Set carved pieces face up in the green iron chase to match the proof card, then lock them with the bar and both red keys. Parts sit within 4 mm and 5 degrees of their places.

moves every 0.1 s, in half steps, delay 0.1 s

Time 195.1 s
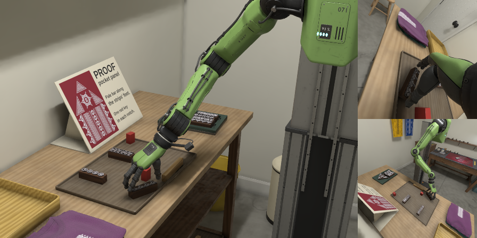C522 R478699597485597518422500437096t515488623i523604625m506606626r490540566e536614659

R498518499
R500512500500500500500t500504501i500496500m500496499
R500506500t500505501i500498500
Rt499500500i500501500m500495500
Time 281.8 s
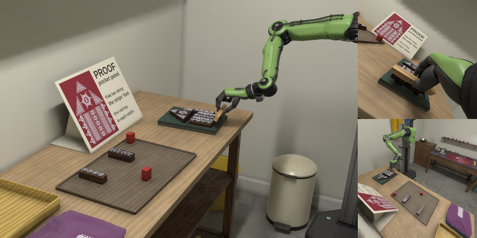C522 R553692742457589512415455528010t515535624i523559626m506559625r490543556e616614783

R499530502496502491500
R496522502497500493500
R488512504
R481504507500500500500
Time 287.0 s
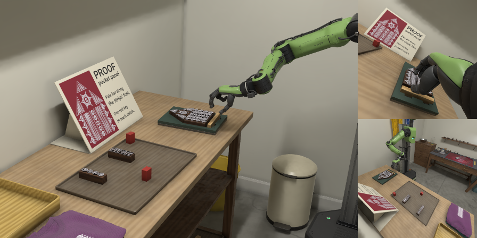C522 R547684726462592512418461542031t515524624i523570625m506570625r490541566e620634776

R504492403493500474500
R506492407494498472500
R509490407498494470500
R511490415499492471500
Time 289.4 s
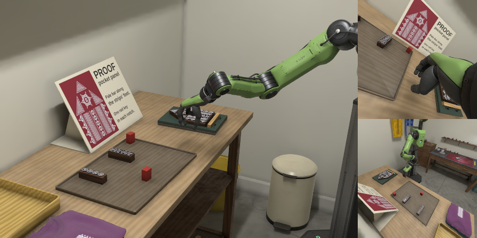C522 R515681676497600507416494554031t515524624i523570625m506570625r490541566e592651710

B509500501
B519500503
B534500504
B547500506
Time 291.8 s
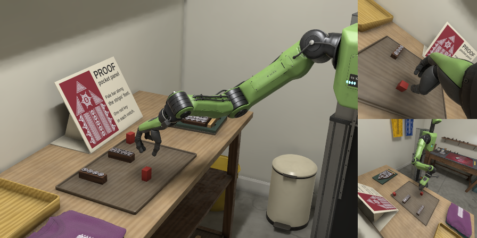C522 R480684622498600506414495550031t515524624i523570625m506570625r490541566e556651659

R495546492494502498500
R496542495497500498500
R499536497497500498500
R501528498
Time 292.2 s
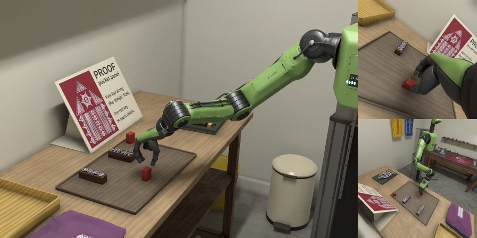C522 R479693621500600502414499551031t515524624i523570625m506570625r490541566e557653656

R500516500
hold
hold
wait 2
R502504501
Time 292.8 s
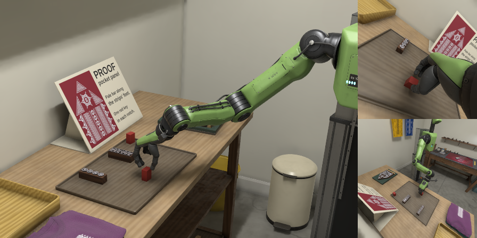C522 R479696621500600501414499551031t515524624i523570625m506570625r490541566e558654656

R500508500
R500512500498500499500
R500514500
R501514498
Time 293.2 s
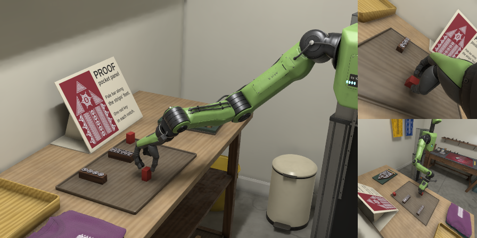C522 R479698621500600501414500551031t515524624i523570625m506570625r490541566e558654656

R500512500t500504500i500497500m500497500
R500506500t500505500m500496500
Ri500497500m500496500
Rt500504500i500497500m500496500
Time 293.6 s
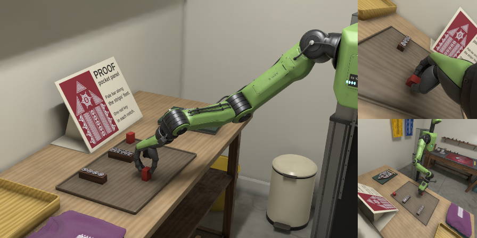C522 R479700621500600500414500551025t515528624i523567625m506567625r490541566e558655656

Rt500504500i500497500m500496500
Ri500497500m500496500
Rt500499500i500496500m500501500
Rt500504499i500499500m500498499
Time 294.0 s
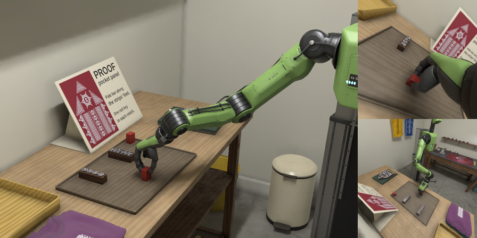C522 R479700621500600500414500551020t515529625i523564625m506564625r490541566e558655656

Rt501514496i499496499m500494498r500500498
Rt503524492i499492497m499489496r500500497
Rt503525490i499489496m499488495
Rt502524491i499488496r500500497
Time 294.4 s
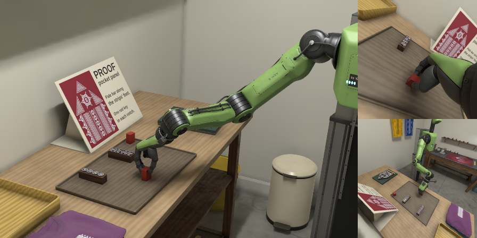C522 R479700621500600500414500551017t515532624i523564625m506563625r490541563e559655656

Rm499487495r500500497
R500492500
R501482498r500501497
R501470498502500501500
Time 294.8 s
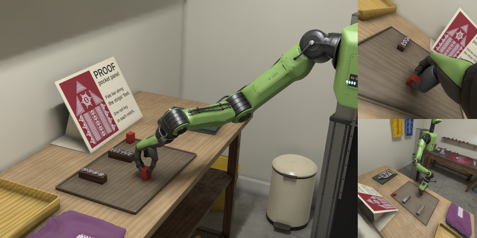C522 R479699621500600500414500551016t515532624i524563625m506563625r490541560e558654656

R500460500503500502500
R497438501503502502500r500501498
R497424501503502502500
R504436490507488500500
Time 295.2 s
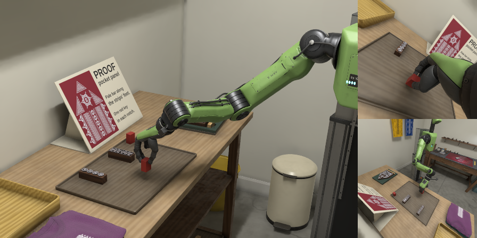C522 R479688621499600502414498552016t515532624i524563625m506563625r490542557e557653656

R511460483514470497500r500501499
R514480478517460496500
R514490481518462495500
R512496484513470494500
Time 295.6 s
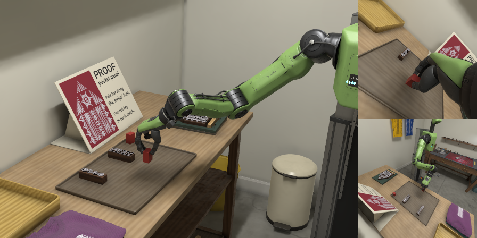C522 R481681618499599512406495532016t515532624i524563625m506563625r490543556e555651657

R507498488509480496500
R504500493
R502500497500496500500
hold
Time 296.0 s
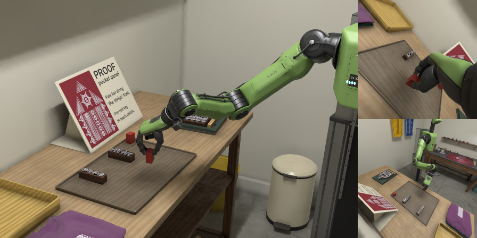C522 R483680616499598517402496520016t515532624i524563625m506563625r490543556e556652656

hold
R500500500500500500500 B499500501
B493500503
B480500507
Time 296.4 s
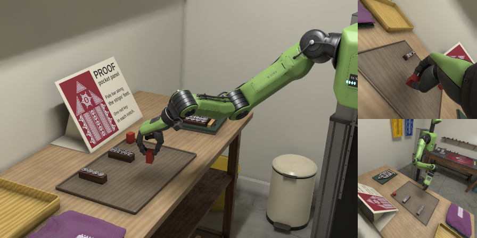C522 R483680616499598517402496520016t515532624i524563625m506563625r490543556e556652656

B466500512
B453499517
B444499520
R503498499 B438499522
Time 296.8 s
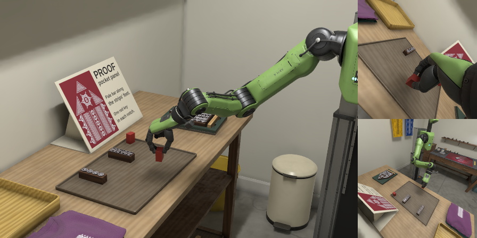C522 R493680621498598517401496516016t515532624i524563625m506563625r490543556e563652663

B436499522
B438499523
B444499521
B453499518
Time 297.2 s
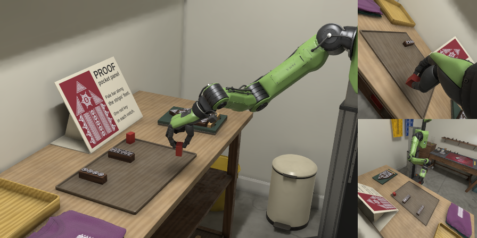C522 R509680632497599517401495509016t515532624i524563625m506563625r490543556e576652678

B465499513
B479500507
B490500499
B489500491
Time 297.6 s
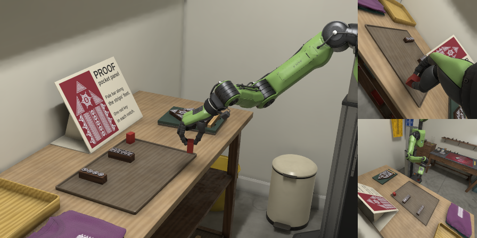C522 R517680638496599517400495506016t515532624i524563625m506563625r490543556e584652687

B478500480
R501498506 B463501468
R504494512 B450502457
B441503450
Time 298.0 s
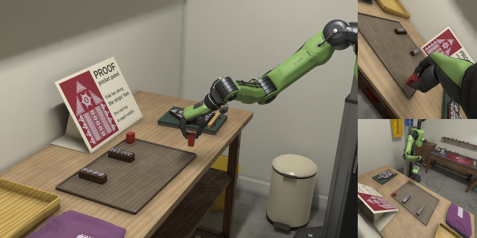C522 R519681658498598518401496513016t515532624i524563625m506563625r490543556e588652700

B437503448
R501498498 B437503448
B440503450
B446502455
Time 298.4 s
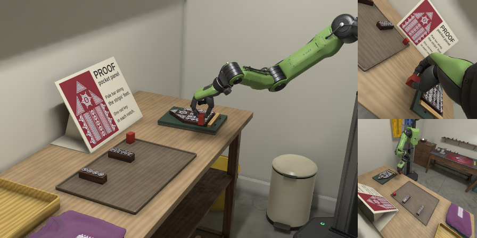C522 R531680707500598517404495528016t515532624i524563625m506563625r490543556e606652737

B455502463
Rt501523492i498487496m500487494 B468501474
B482501486
R495504492
